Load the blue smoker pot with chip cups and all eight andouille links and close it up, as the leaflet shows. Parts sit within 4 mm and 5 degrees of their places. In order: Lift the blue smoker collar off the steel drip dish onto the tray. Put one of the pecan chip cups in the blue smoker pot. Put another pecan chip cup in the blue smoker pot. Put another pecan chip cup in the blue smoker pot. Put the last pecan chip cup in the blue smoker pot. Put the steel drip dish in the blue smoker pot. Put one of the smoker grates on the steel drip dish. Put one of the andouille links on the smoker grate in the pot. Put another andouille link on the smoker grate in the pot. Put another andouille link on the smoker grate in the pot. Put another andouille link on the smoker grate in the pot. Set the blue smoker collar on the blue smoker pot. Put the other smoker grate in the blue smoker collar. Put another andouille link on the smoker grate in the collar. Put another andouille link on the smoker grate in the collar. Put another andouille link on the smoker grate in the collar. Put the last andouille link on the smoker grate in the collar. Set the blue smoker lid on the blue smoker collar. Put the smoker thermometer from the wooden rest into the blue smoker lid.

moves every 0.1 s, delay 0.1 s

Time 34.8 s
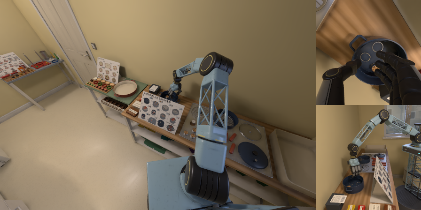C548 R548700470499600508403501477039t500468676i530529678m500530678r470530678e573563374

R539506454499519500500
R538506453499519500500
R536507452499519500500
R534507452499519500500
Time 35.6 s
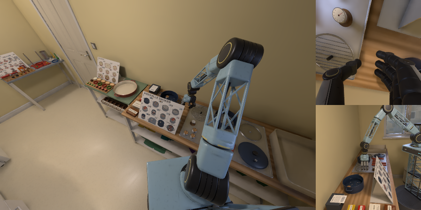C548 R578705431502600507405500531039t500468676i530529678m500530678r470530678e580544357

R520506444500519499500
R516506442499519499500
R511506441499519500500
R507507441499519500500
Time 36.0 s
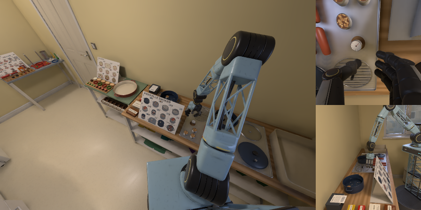C548 R586708408504600507417500556039t500468676i530529678m500530678r470530678e578537351

R502507441499518500500
R497506443499516500500
R495505451499514500500
R495503462499511500500
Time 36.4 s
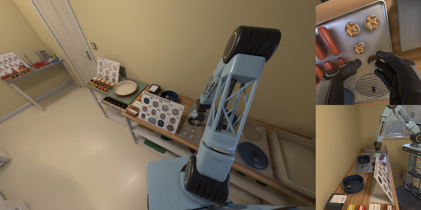C548 R588711384505600505434499575039t500468676i530529678m500530678r470530678e575532346

R496502479
R498501491
hold
hold
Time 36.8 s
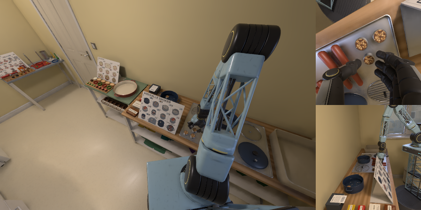C548 R586712374505600504442499582039t500468676i530529678m500530678r470530678e572531345

hold
R499511502t500498500i500502500m500502500r500501500
R499522504
R499527504
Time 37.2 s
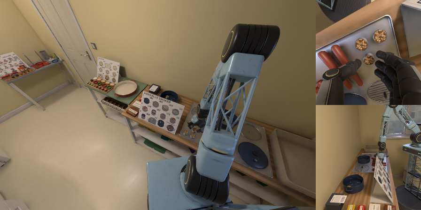C548 R586713374505600504442500581039t500468676i530530678m500530678r470530678e572532347

R499524502
R500519499
R500513500
R500507500
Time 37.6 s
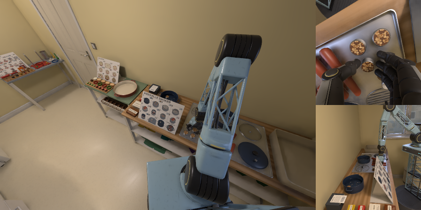C548 R586723375505600504442500581042t500466676i530531678m500532678r470531678e573540356

hold
hold
R500501499500500499500t500503500i500497501m500496500r500496500
R500502499t500505500i500496501m500495500r500494500
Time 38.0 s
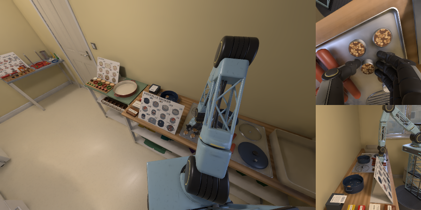C548 R586725375505600504442500581042t500466676i530531678m500532678r470531678e573541357

Rm500495500
Rt500505500i500495500m500495500r500496500
Rt500499500i500495500m500499500r500499500
R500502498t500499500i500495500
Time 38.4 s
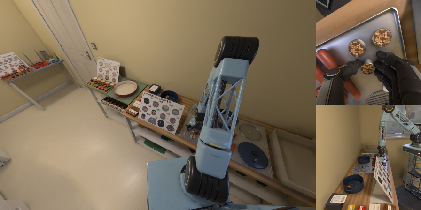C548 R585724375505600504442499582035t500470676i530530678m500527678r470527679e573541357

Rt500504499i500499500m500497499r500497499
R500500499t500509498i500499500m500496499r500495499
R500491499t500512496i500498499m500494498r500493498
R500479500t500510497i500497499
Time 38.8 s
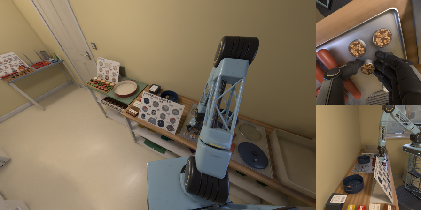C548 R586724375505600504442500582033t500470676i530527678m500527678r470526679e573541357

R501466502t500506498m500495499r500494498
R502462506
R506466518500501500500t500506498
R509473532t500508498i500499500m500494499r500493498
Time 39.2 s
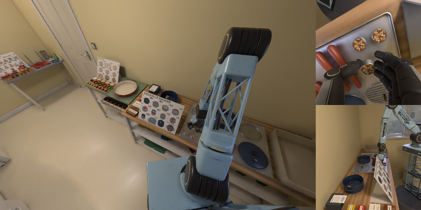C548 R586713376506600504442500581032t500472675i530525677m500527678r470526678e571532347

R510481546t500509498
R510487554500501500500i500499500m500494498
R507493557500502500500t500508498
R503496558t500506498i500501500m500495498r500494498
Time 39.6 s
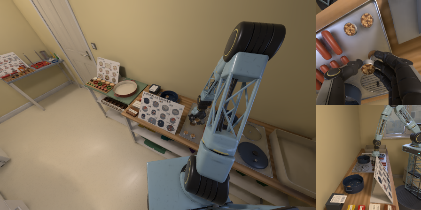C548 R589704392506600504443500582032t500472676i530524677m500526678r470526678e573530344

R497498558500501500500m500495499
R493498558500502500500
R488499557t500507498
R484499556501501500500
